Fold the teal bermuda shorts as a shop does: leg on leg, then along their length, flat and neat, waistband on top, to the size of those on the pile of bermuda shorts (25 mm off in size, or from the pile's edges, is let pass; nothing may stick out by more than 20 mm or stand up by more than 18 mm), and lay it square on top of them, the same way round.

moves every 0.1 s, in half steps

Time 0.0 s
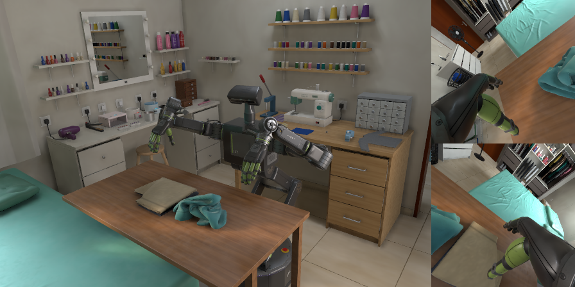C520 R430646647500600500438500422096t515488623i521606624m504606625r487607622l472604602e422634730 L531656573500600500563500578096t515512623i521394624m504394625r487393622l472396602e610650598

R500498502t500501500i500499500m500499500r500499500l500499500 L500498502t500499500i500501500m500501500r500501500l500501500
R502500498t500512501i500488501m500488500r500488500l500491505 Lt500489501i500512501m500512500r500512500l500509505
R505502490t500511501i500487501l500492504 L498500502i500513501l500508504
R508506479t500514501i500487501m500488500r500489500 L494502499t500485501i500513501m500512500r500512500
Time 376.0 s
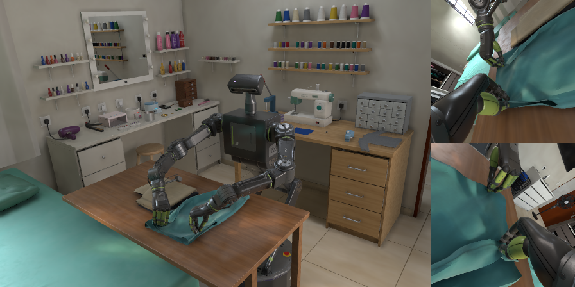C520 R434711579492599491537495407000t511542624i517552626m501551627r487547622l472549609e442662678 L472708559483598495593514467000t515460625i521448626m503451626r488453622l472451609e568657586

R500490504498498498500
R498482504498496498500
R497476506496496498500
R495470508494496499500
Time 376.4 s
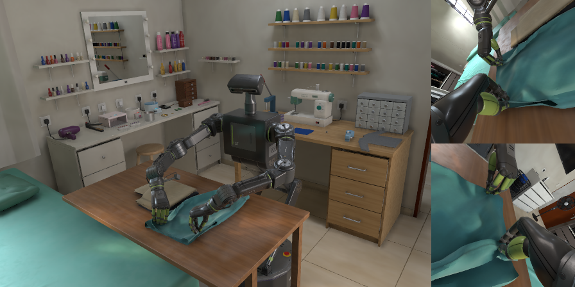C520 R434708579493599490539493408000t511542624i517552626m501551627r487547622l472549609e442661679 L472709559483598495593514467000t515460625i521448626m503451626r488453622l472451609e568657586

R491472509494494499500e489488509
R487474513492492499500
R482478518490492499500
R476484522490490499500
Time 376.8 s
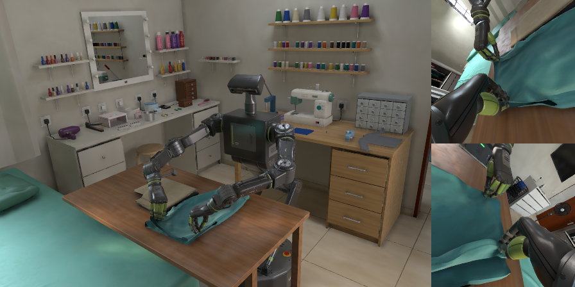C520 R431704581494598484543488411000t511542624i517552626m501551627r487547622l472549609e438660683 L472708559483598495594514467000t515460625i521448626m503451626r488453622l472451609e568658586

R476488522490490499500
R478496520488490497500
R480502520488492495500
R480508518490492495500
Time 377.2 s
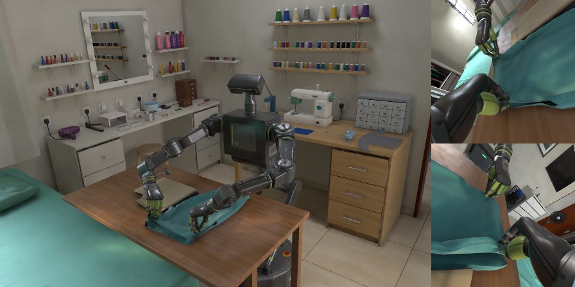C520 R426703585498597476549480415000t511542624i517552626m501551628r487548622l472549609e435663687 L472708559483598495593514467000t515460625i521448626m503451626r488453622l472451609e568658586

R482512516492492495500m504488493
R487514513492494497500
R489512511494496497500
R493508509496496498500
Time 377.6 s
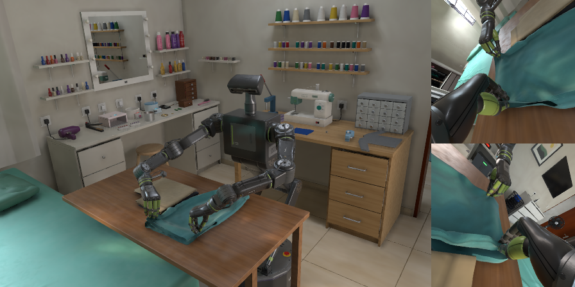C520 R423705586502596470552474419000t512542624i518552626m503552628r487548622l472549609e436666688 L472708559483598495593514467000t515460625i521448626m503451626r488453622l472451609e568658586

R497506506
hold
hold
hold
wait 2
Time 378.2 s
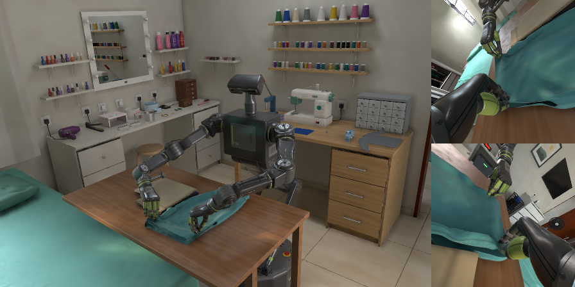C520 R423707587503595470553473420000t512541624i518552626m504553628r487548622l472549609e436666688 L472708559483598495593514467000t515460625i521448626m503451626r488453622l472451609e568658586

hold
R502496502
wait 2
R500500504498500500500 L502498502
R497502506 L502500502
R497504508498500498500 L502504502
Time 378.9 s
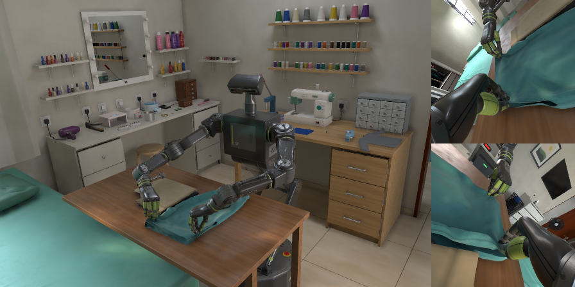C520 R422707587503595469553472420000t512541624i518552626m504553628r487548622l472549609e436667688 L472709559483598495593514467000t515460625i521448626m503451626r488453622l472451609e568658586

R495506508496500498500 L502504500
R495506508 L502504500
R497504506498498500500m501486492 L502502502
hold
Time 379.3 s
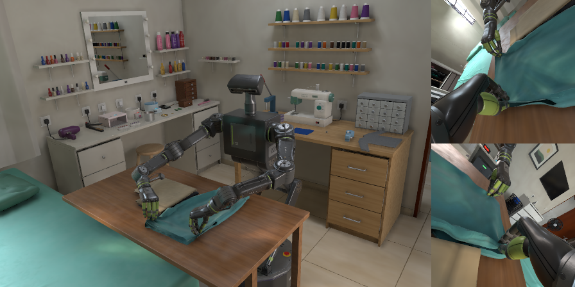C520 R421709588505594467553470421000t511541624i518552626m503553628r487548622l472549609e436668688 L472710559483598495593514467000t515460625i521448626m503451626r488453622l472451609e568658587

hold
Rm504487493
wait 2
Rt507527488i502484493m504488494r500501500l500501500 Lt503471487i498516493m502507496r500499500l500499500
R502496502502502502500t506512494i503494497m503497496r500504499l499507501 L502496500t502486493i499505497m501498498r499491501l499493501
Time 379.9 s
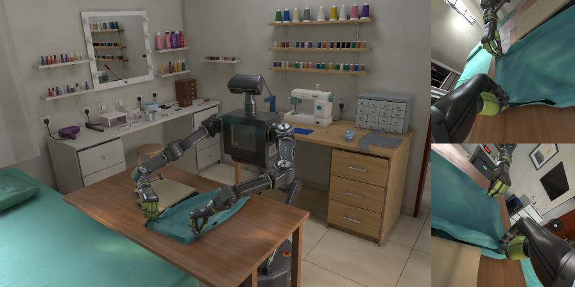C520 R421709588505594467554470421000t511541624i517552626m502552628r487548622l472549609e436668688 L472710559483598495593514467000t515460625i520447626m503451626r488452622l472451609e568658587

R502494502504502502500t505492500i504511500m503512498r500515501l499519501 L502494502t501507499i500487501m501484501r499484501l498481501
R502492502504500502500t504482501i502515500m501516499r499523500l500521501 L502492502t501518500i501481501m501481500r500480501l500480500
R502492502506500503500t503479501i502520500m501516499r500519500l501514500 L502490502t501521500i500482499m501481499r501487499
R502492502506502505500t501486501i501513500m501511499r500510499l501507499 Lt500514500i500491498m500490499r501491499l501492499
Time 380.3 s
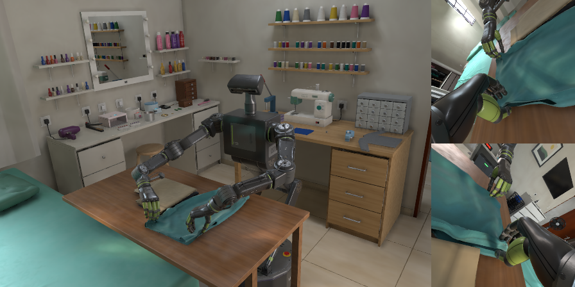C520 R421708588502596471554474420029t515524625i520569625m504569626r487570622l472570610e436666688 L473709559483598495594514468031t515476624i521429626m504430625r488433622l472430609e568658587

Rt500495500i501505500m501504499r501503500l501504499 L500492504i500498499m500496500r500495499l501495500
R502494502502500502500m500501500 Lt499500500
hold
Rl500501500
